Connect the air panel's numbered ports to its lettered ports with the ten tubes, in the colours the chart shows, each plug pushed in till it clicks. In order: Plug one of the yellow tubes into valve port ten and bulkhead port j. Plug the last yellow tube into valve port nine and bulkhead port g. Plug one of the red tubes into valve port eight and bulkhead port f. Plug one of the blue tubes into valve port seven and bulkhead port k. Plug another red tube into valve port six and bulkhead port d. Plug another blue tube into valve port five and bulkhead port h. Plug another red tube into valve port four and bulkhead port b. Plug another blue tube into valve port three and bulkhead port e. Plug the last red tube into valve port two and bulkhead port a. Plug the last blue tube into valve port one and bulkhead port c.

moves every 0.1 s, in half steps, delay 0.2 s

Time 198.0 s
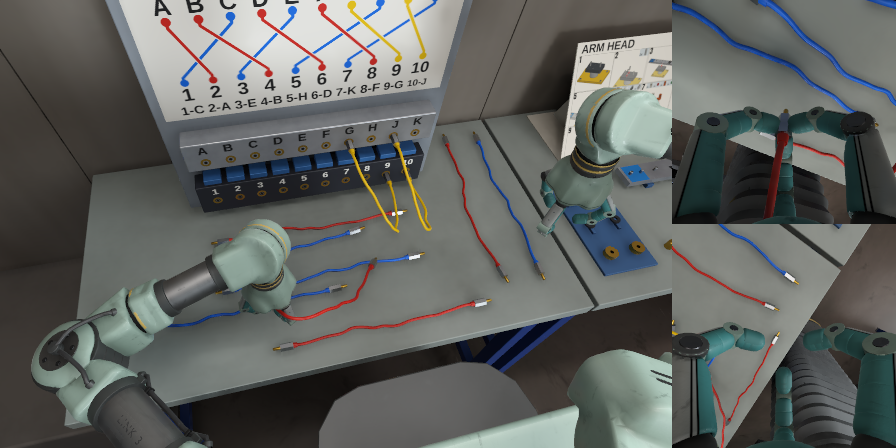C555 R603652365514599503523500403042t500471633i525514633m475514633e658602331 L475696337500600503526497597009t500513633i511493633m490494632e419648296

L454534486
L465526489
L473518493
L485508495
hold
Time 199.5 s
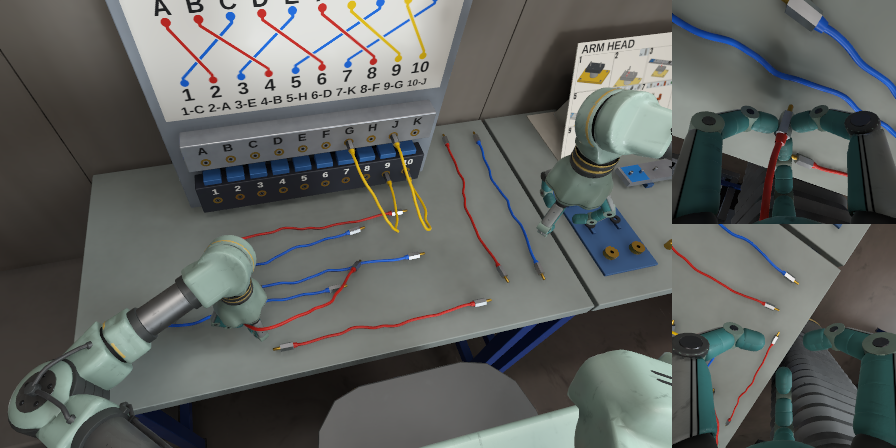C555 R603652365514599503523500403042t500471633i525514633m475514633e658602331 L463705333500600500528500596019t500519633i515491633m485491632e413654284

Lt500502499i503498500m496498500
hold
Lm501500500
hold
hold
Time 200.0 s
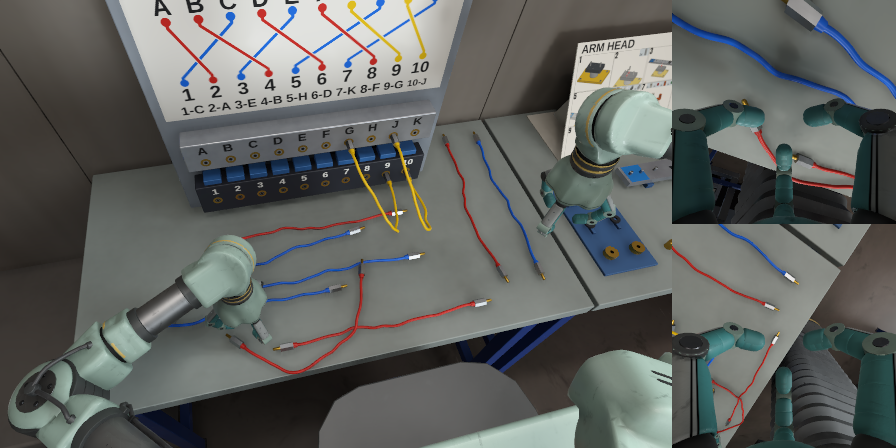C555 R603652365514599503523500403042t500471633i525514633m475514633e658602331 L463705333500600500528500596042t500529633i525485633m475485632e413654284

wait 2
L500496498
L500488498
L500474498
L500454496500498500500
L496432496500494500500
L489410493500488502500e491438509
L481390490499478506500
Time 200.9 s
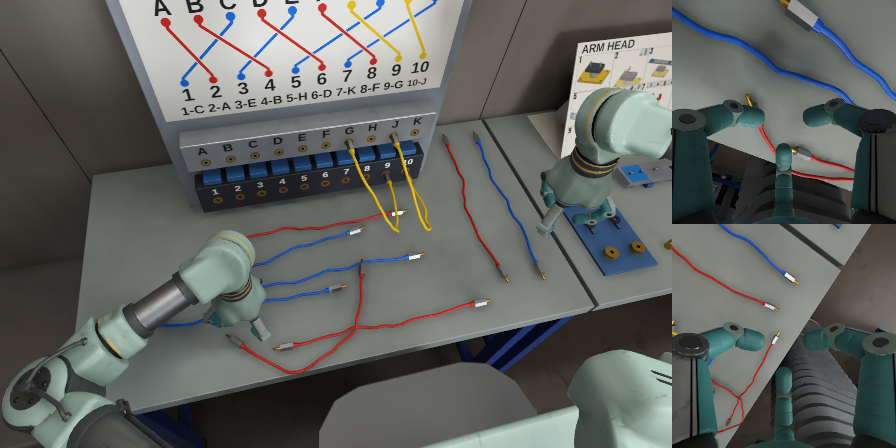C555 R603652365514599503523500403042t500471633i525514633m475514633e658602331 L462698333500600500527500596042t500529633i525485633m475485632e412649285

L470376485499468510500
L460366480499456512500
L456364478499452512500
L456366478499450512500
L460380480499456512500e504384476
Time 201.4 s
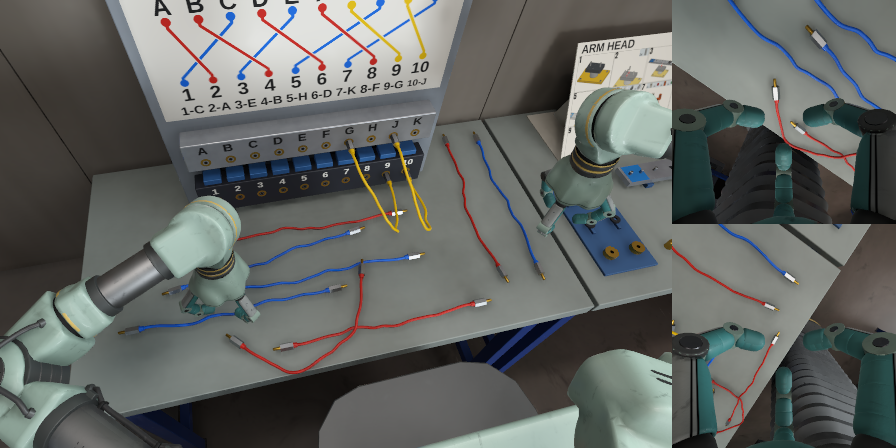C555 R603652365514599503523500403042t500471633i525514633m475514633e658602331 L457674331494600500506501600042t500529633i525485633m475485632e410632285

L468404485501464512500e508404479
L479434488501476508500e508428481
L489464493
hold
hold
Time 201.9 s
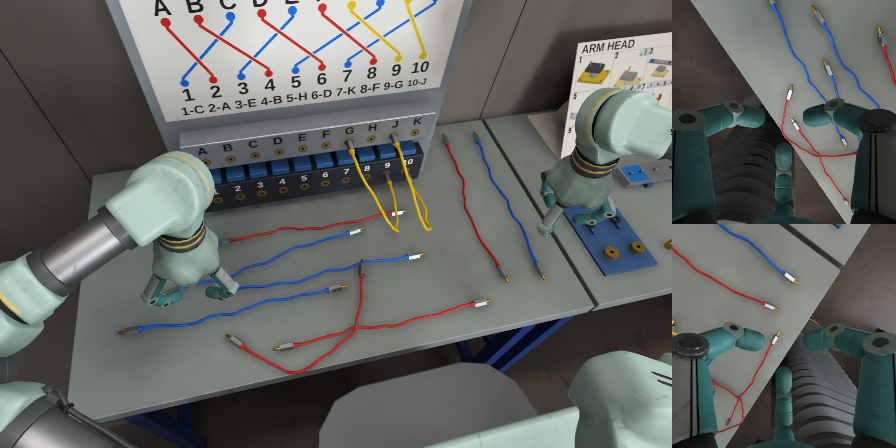C555 R603652365514599503523500403042t500471633i525514633m475514633e658602331 L449653327487599497477500597042t500529633i525485633m475485632e410608279

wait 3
L502498498
L502498498500498500500
hold
hold
R481504494499494508500 L499504508502488502500
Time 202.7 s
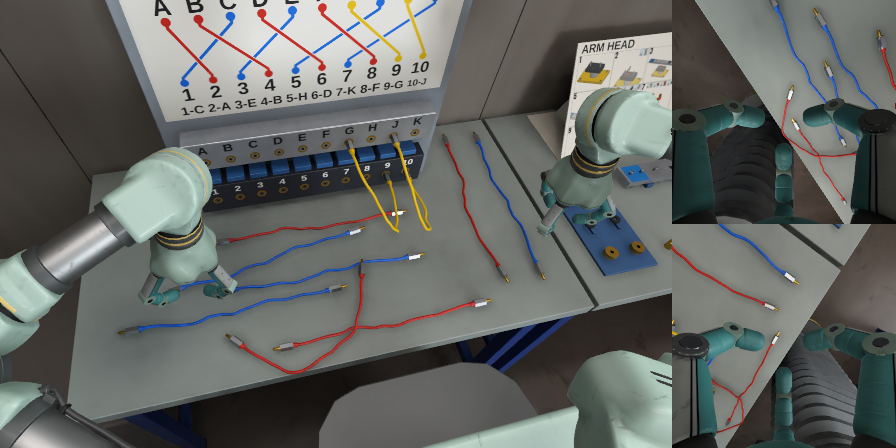C555 R603652365514599503523500403042t500471633i525514633m475514633e658602331 L449652327487599497476500597042t500529633i525485633m475485632e410606278

R459512490498488518500 L498512518504472502500
R424526481495478535500 L497524534508446501500
R395536476497472549500 L497534549510426501500
R371544472498464558500 L496540561512410503500
R362548469500462564500 L494544567514400503500
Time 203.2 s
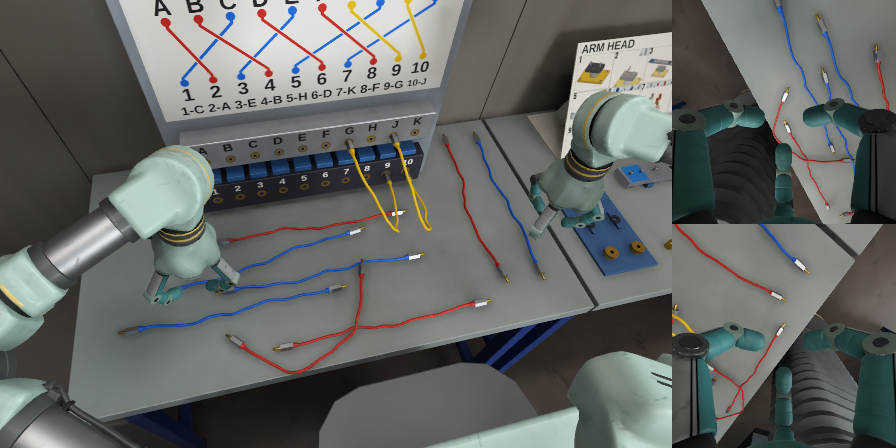C555 R597654364504600503529501404042t500471633i525514633m475514633e658606333 L449654330486599497462498592042t500529633i525485633m475485632e411606280

R375544472502466558500 L493546569516396504500
R395536474503472550500e492564517 L493548569516394504500
R430522483503482534500 L493546569516394504500
R459510488502490522500 L495546569516394502500
R483502494 L495546569516394502500
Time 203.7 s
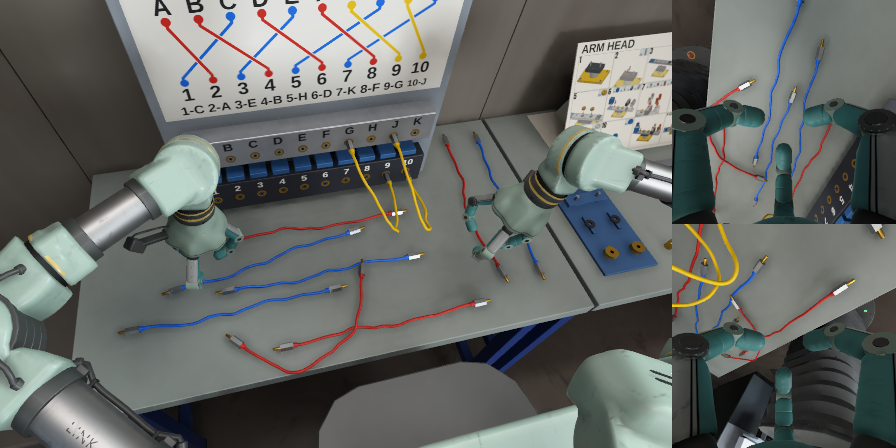C555 R566664357460592497550519416042t500471633i525514633m475514633e656623338 L447666347486599496406488533042t500529633i525485633m475485632e417607291

L495548569516394502500
L493546569516394504500
L493546569516394504500
L493548569516394504500
L492548567516394502500
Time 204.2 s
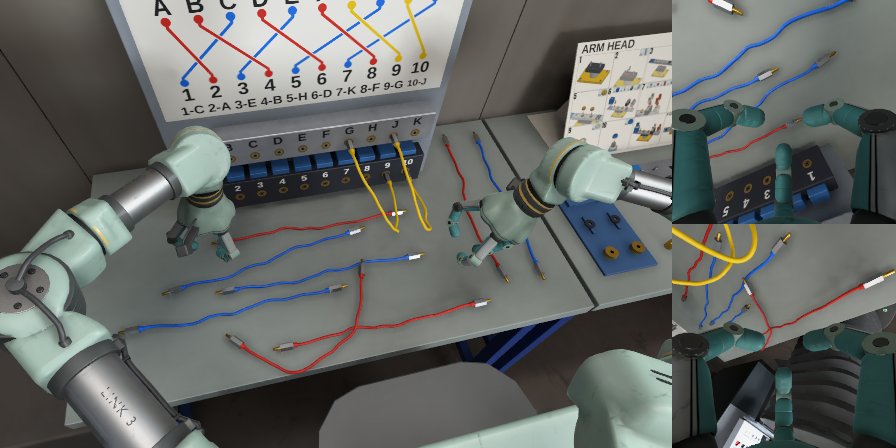C555 R563665357455589496551522417042t500471633i525514633m475514633e656625338 L446676361487599496409486460042t500529633i525485633m475485632e423609300

L490550567516396502500
L490550565516396502500
L490550561516400504500
L491546555515408505500
L492536543512426503500
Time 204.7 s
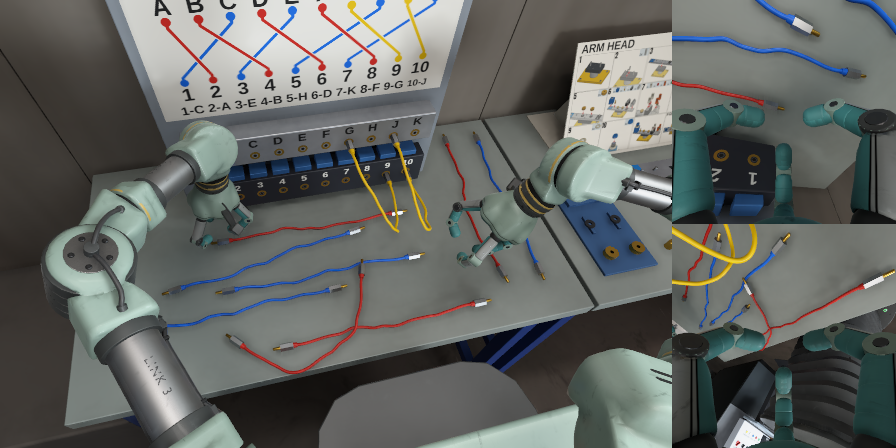C555 R563665357455589496551522417042t500471633i525514633m475514633e656625338 L443688379487599496476493403042t500529633i525485633m475485632e436615314

L495524529510448501500
L497512514506470501500
hold
hold
hold
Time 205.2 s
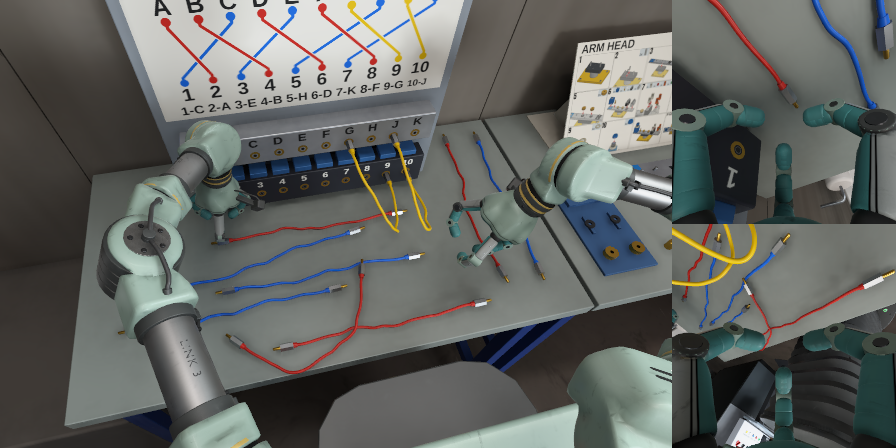C555 R563665357455589496551522417042t500471633i525514633m475514633e656625338 L442695387487599497521500402042t500529633i525485633m475485632e442620320

L497510494t500495500i496502500m503502500
L497526492t500494500i496503500m504503500
L497550490500498500500i496503500
L497564488t500501500i500501500m500501500
L497564488t500499498i497502498m503502498
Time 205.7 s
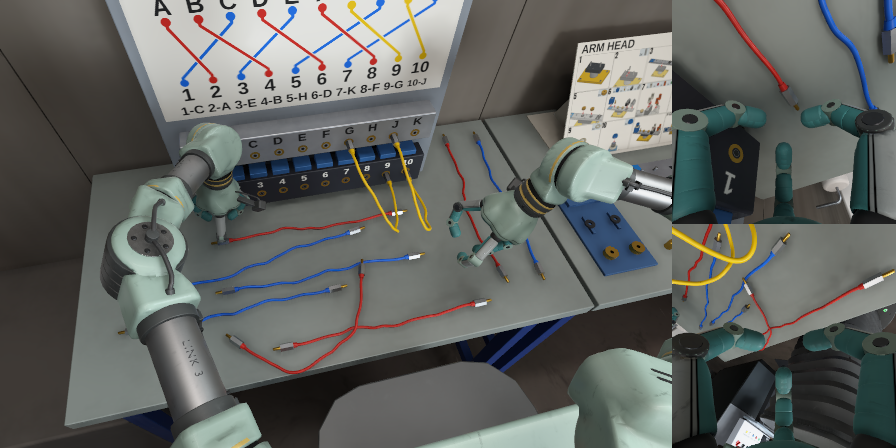C555 R563665357455589496551523417042t500471633i525514633m475514633e656625338 L442697387486599497522500402036t500525633i523487633m477486632e443621320

L495552490t500499500i498501500m502501500
L495536494t500499499i497501499m503501499
L497522494t500498499i495502498m504502498
L500510496t500500499i499500500m501500500
Lt500498499i497502499m502501499
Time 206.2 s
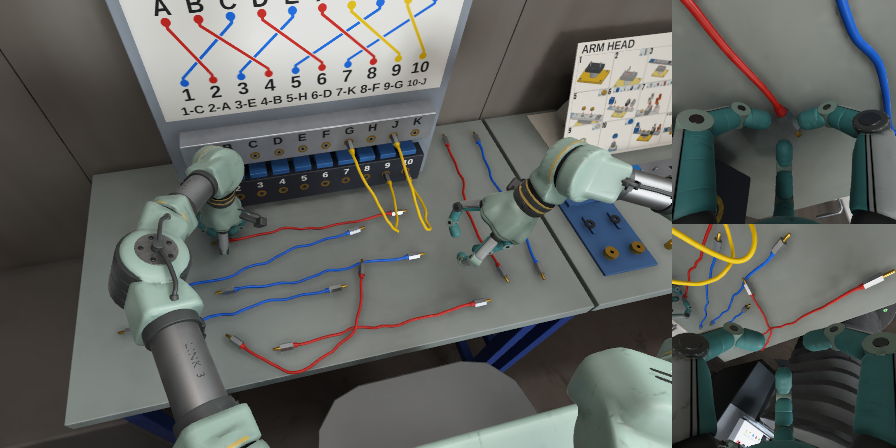C555 R563665357455589496551522417042t500471633i525514633m475514633e656625338 L441711385486599497523500403029t500523632i519489632m480489632e442629320

Lt500500501i502499502m498499502
hold
hold
Lt500496501i498501501m503502501
Lt500495501i497502501
Lt500495500m504502500
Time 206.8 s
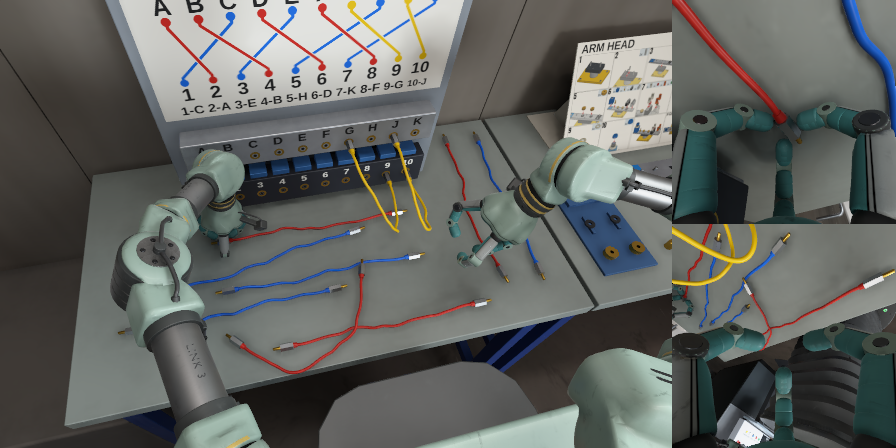C555 R563665357455589496551522417042t500471633i525514633m475514633e656625338 L441712385486599497523500403027t500522632i518490632m481489632e442630320

Lt500495500i496502501m505503500
Lt500501500i501500500m505503500
Lt500500499i499501499m501501499
Lt500498497i496503497m502502497
Lt500496497i495504497m502502497
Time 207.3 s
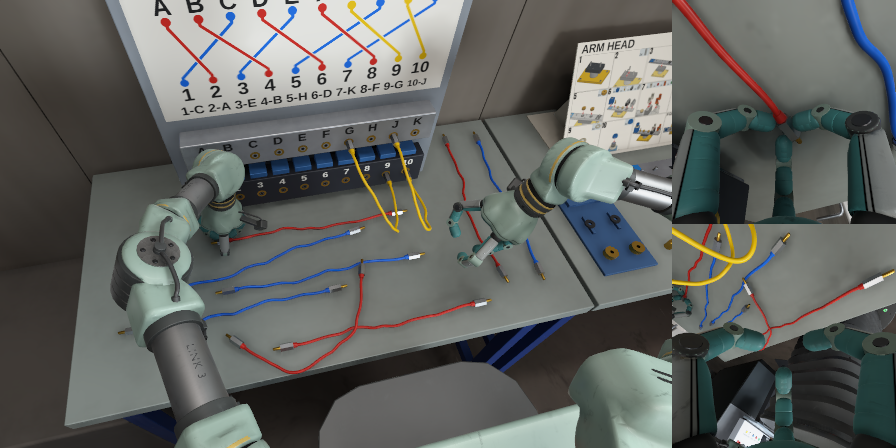C555 R563665357455589496551523417042t500471633i525514633m475514633e656625338 L441711385486599497523500403019t500518634i515491633m485491633e442630320

Lt500496498
L500488496
L498476496502500500500
L485456493504500500500t500496498m502503499
L467440487508498501500e472458481
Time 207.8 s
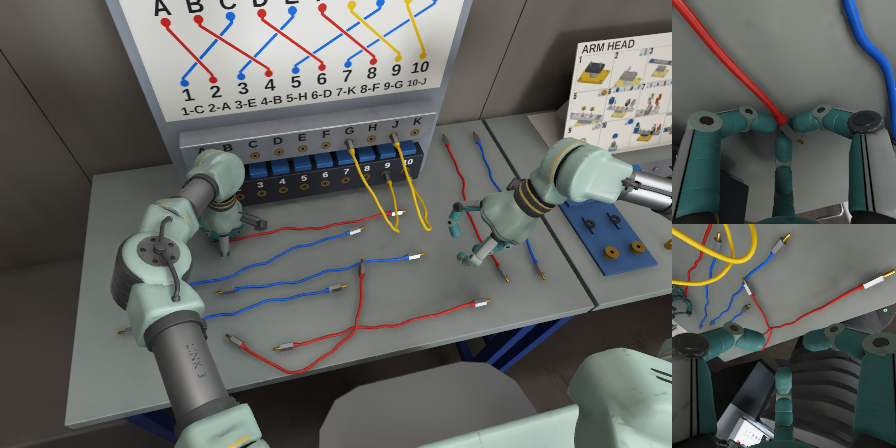C555 R563665357455589496551522417042t500471633i525514633m475514633e656625338 L441711385486599497523500403016t500518632i513492632m487492631e442629320

L431422472512498503500i498503499
L396410460518500504500
L365400451525500506500
L356390447527500507500
L379374449529500507500
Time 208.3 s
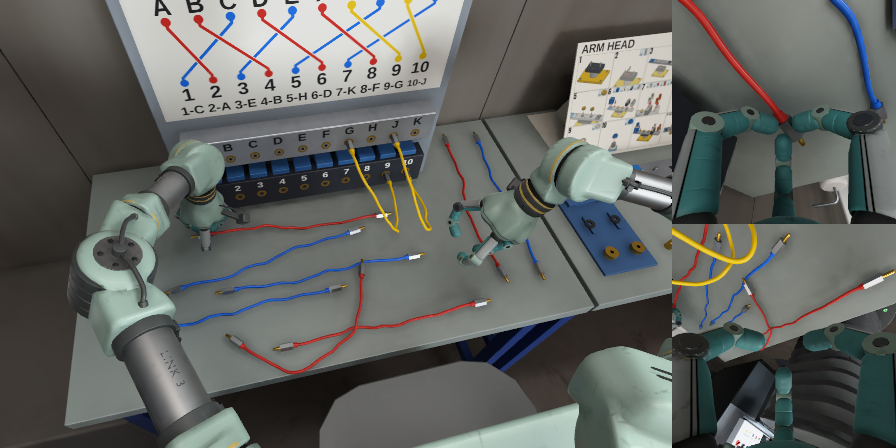C555 R563665357454589496551522417042t500471633i525514633m475514633e656625338 L431698382484599503523507403015t500517632i512492632m487492632e432619312

L416356458529500507500e444436401
L469334471531500507500
L512316481529498507500
L551308485529498507500
L571308489529500507500t500495498i498504498m501504499
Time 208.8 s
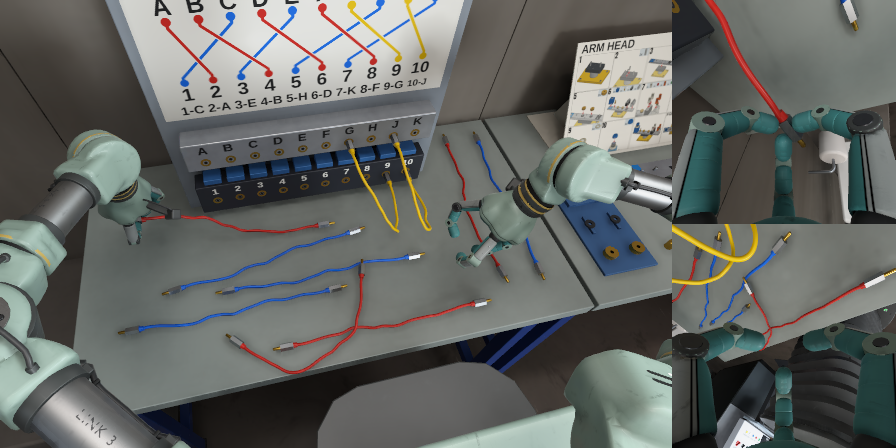C555 R563665356455589496551522417042t500471633i525514633m475514633e656625338 L407666373479594528522532408015t500517632i512492632m488492632e414602284

L585310490529500507500i497504497m502505498
L594314491529500507500t500494497i496505496
L599320488529500507500m502505497e546410481
L603330484529500505500e550412479
L605350466524500504500t500496498i498503498m500504499
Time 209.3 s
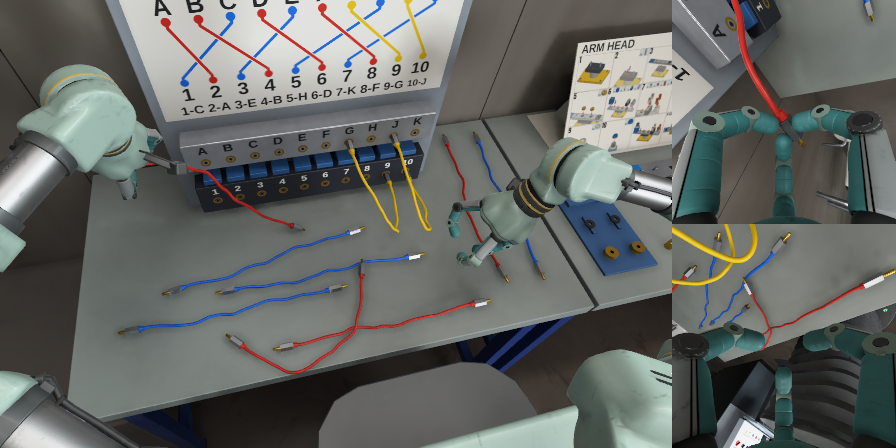C555 R563665356455589496551522417042t500471633i525514633m475514633e656625338 L422628372474585546520551417015t500517633i512493632m488492632e418587277

L607376446520500502500
L611412417512500503500
L616444394508500501500t500495497e531444449
L624468386i498504497m501504498e532452455
L630482391t500494497i497504497m502505498e538456472
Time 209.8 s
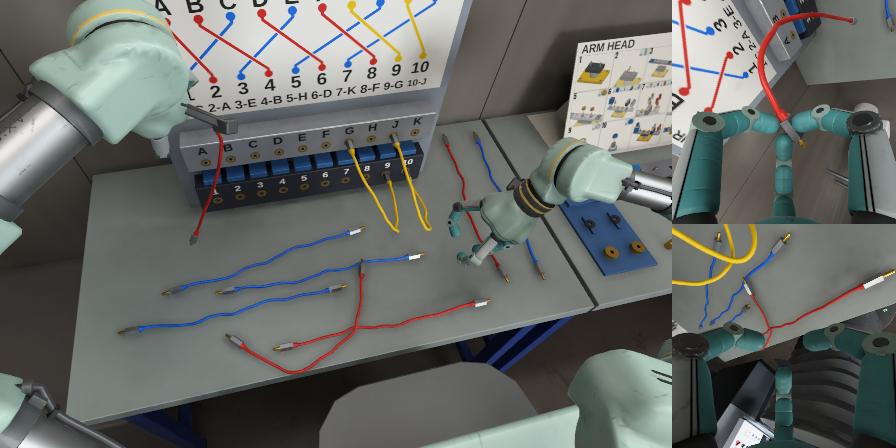C555 R563665357455589496551522417042t500471633i525514633m475514633e656625338 L448595362471574561518566427015t500517633i512493632m487493632e429567266

L643492416i496505496e560448498
L653496445e581446528
L667496478e609442550
L673498500e628444558
L664498510
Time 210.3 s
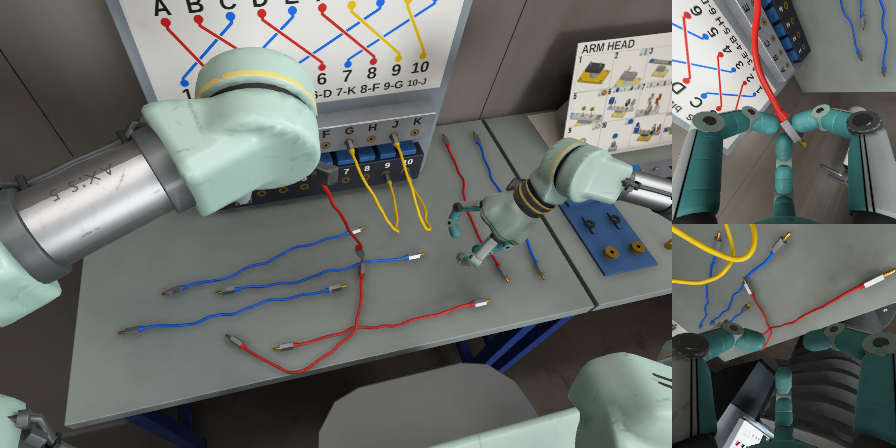C555 R563665356455589496551522417042t500471633i525514633m475514633e656625338 L475592343470573562518568429015t500517633i512493632m487493632e438557263

L644500512t500495497i498504497m501504498
L605502508i498504498m500504499
L567508504i498504497m501504498
L524522498i498504498m500504499
L496540496
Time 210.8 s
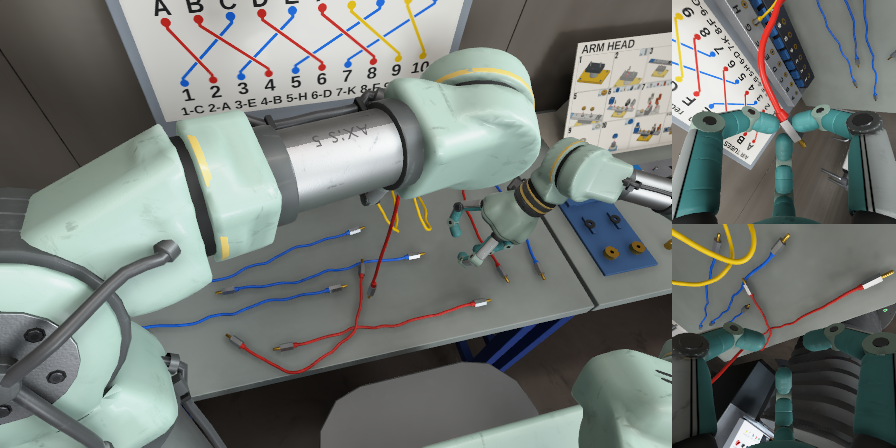C555 R563665357454589496551522417042t500471633i525514633m475514633e656625338 L509592345470573561518567428015t500518633i512493632m488493632e466547273

L475564492
R496498498 L465582491e462522528
R487502495 L455590488498502500500e453528529
R475504492 L446586485496502498500e444532527
R452510486 L430570483492500497500e429536515
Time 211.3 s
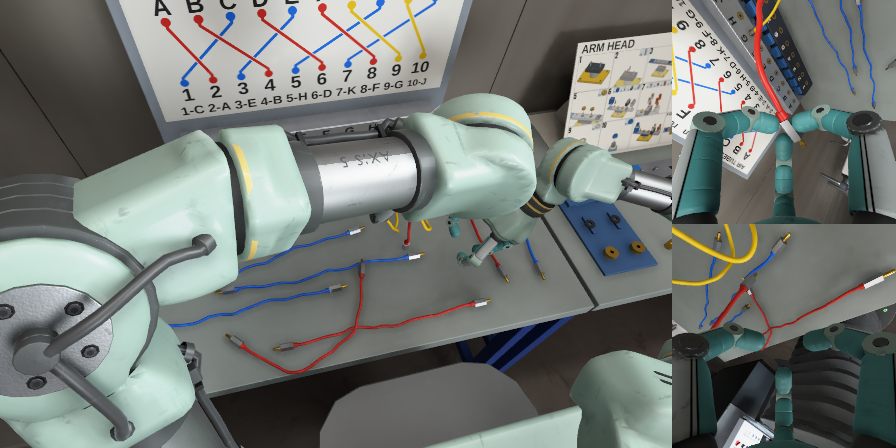C555 R563665357455589496551522417042t500471633i525514633m475514633e656625339 L510603345471573561518567428015t500518633i512493632m487493632e466548276

R434514482 L414552482487500495500
R415520476 L398534482484500496500
R409522475 L392524482482500496500
R411522476 L392516482482500496500i498504497m501504498
R424518479 L400512481482500496500t500494496i497505496
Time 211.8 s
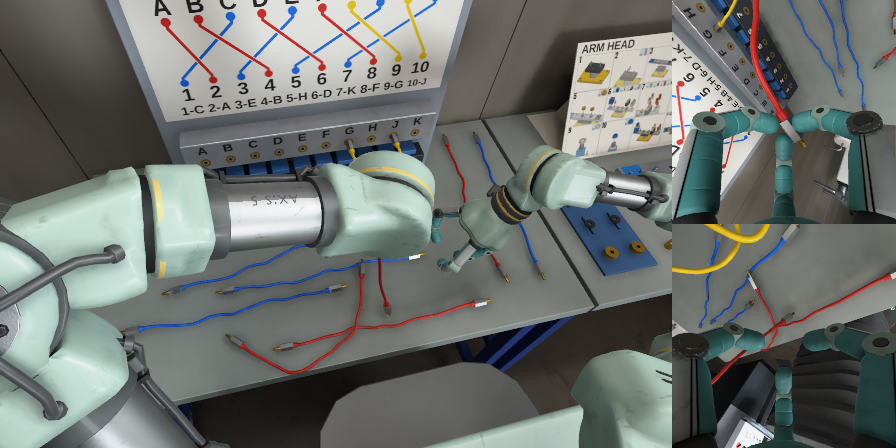C555 R552668354455589496551522417042t500471633i525514633m475514633e647625345 L494618342472578556519562424015t500518633i512493632m487493632e449556278

R444514483 L420508484486500497500m502505497
R465508489 L441506488490498499500
L469502493
R496498496 Lm501505498
L500496498498500500500
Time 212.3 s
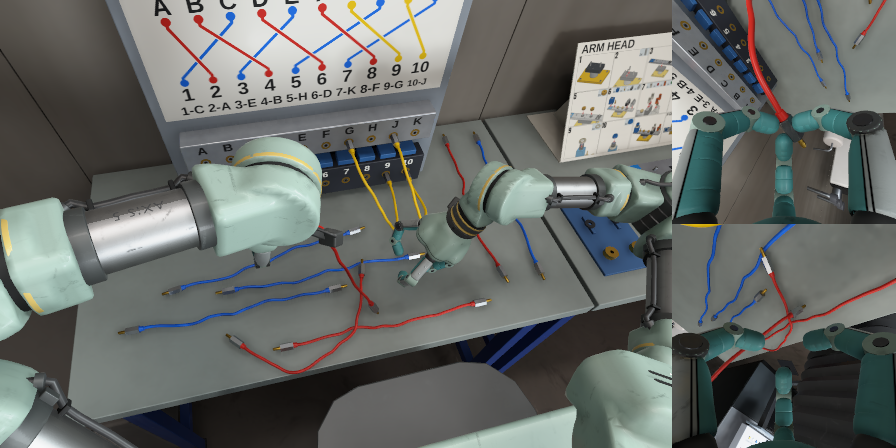C555 R536673350455589496551522417042t500471633i525514633m475514633e633627353 L473622338475585546520551416015t500518632i512493632m488493632e431566270

hold
hold
hold
hold
R502498500
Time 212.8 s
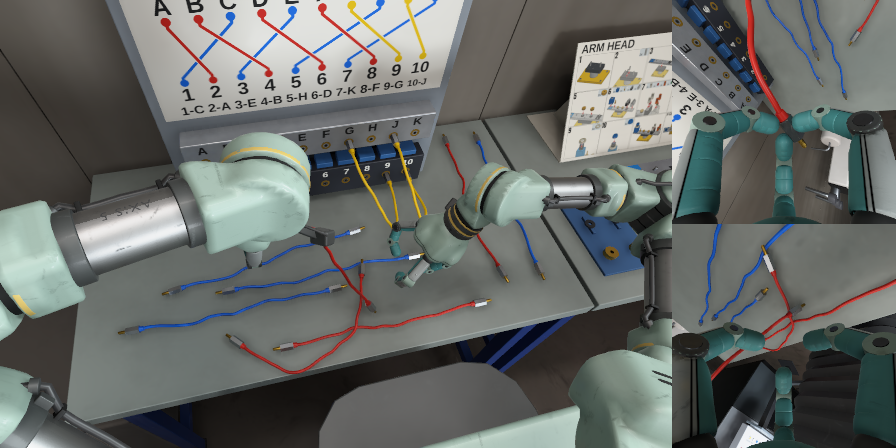C555 R536673350455589496551522417042t500471633i525514633m475514633e633627353 L472622338475586545521550416015t500518632i512493632m487493632e431567270

hold
hold
R502498498
hold
hold
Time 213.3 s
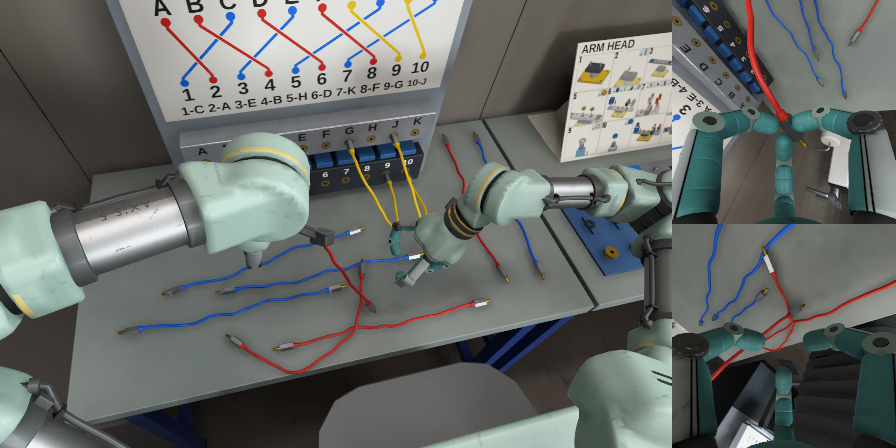C555 R536673350455589496551522417042t500471633i525514633m475514633e633627353 L472622338475586545521550416015t500518632i512493632m487493632e431567270

R497512494499504494500
R493530489499508486500
R484556481497518472500
R477578474496526462500
R471596471498532454500
R469602471497534452500
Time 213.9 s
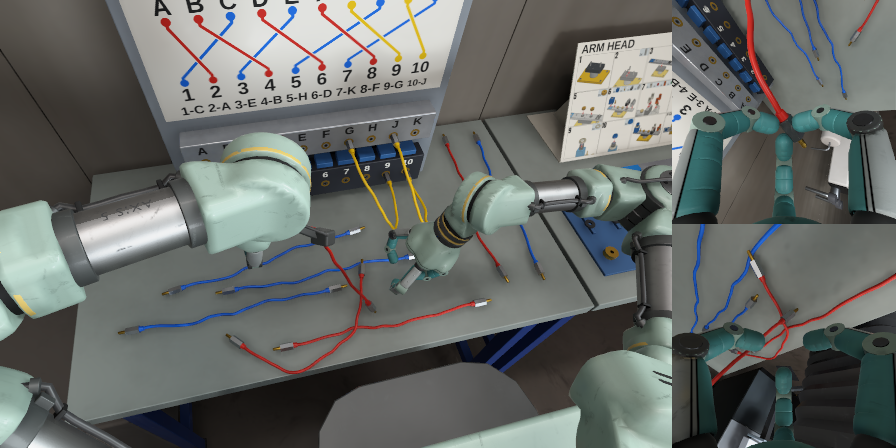C555 R535680348464593498547516413042t500471633i525514633m475514633e628627355 L472622338475586545520550416015t500518632i512493632m487493632e431567270

R466594477500530458500
R464578483501524468500
R463558491502514480500
R466540499501506490500
R472524505
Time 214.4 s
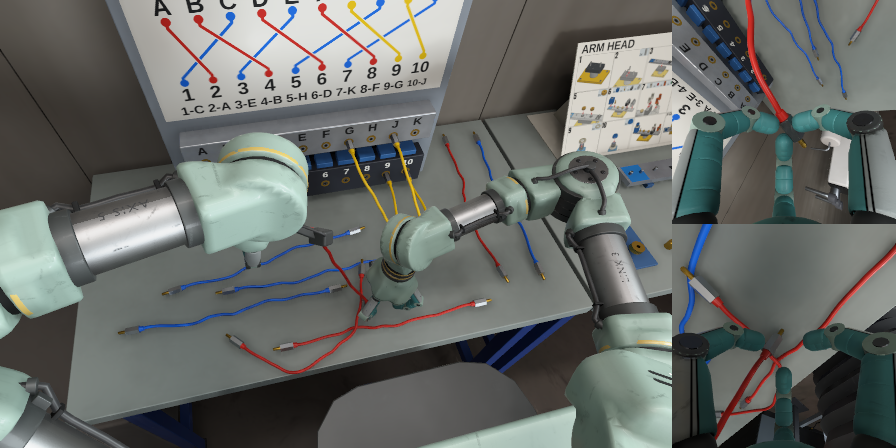C555 R528701344495600501530503405042t500471633i525514633m475514633e600626360 L472622338475586545521550416015t500518632i512493632m487493632e431566270

R480514504
R488506501
hold
hold
hold
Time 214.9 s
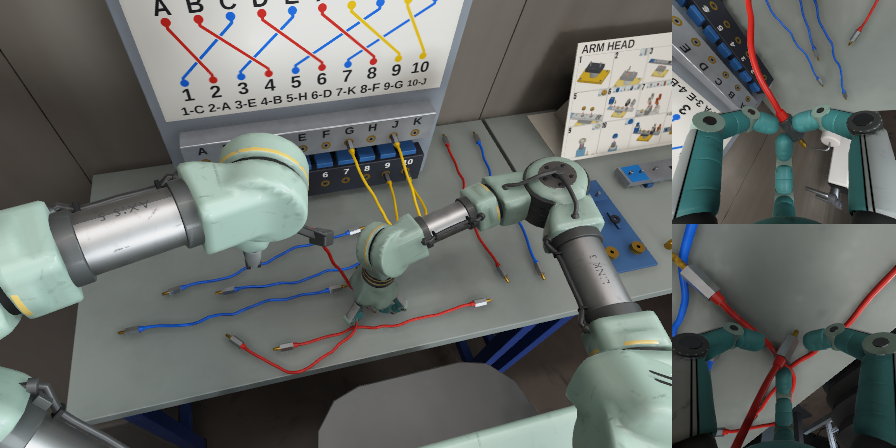C555 R523706345498600501528502404042t500471633i525514633m475514633e591630360 L472622338475586545521550416015t500518632i512493632m487493632e431566270

hold
hold
R504498500
hold
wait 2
Rt500505500i496498500m504498500
